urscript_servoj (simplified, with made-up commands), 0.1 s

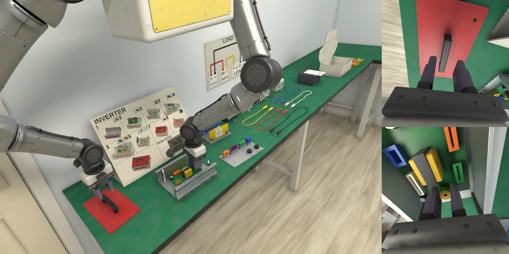R joints -38 -7 -19 87 -22 -54 124, 52 -63 40, 0 0 -100, 99 -16 0, 20. L joints 24 50 -103 99 19 -47 -91, 164 285 81, -1 0 -100, 7 -100 0, 34. Torso joints 682. Base. Camera -550 444 694, 66 -55 -52, -68 -72 -10
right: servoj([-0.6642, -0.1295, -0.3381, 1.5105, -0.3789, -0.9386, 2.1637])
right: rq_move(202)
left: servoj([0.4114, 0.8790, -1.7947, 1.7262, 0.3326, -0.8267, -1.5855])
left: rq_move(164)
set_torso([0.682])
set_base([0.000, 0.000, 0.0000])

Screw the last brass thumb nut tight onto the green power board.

right: servoj([-0.6638, -0.1377, -0.3284, 1.5061, -0.3798, -0.9327, 2.5099])
right: rq_move(175)
left: servoj([0.4113, 0.8788, -1.7947, 1.7251, 0.3327, -0.8262, -1.5856])
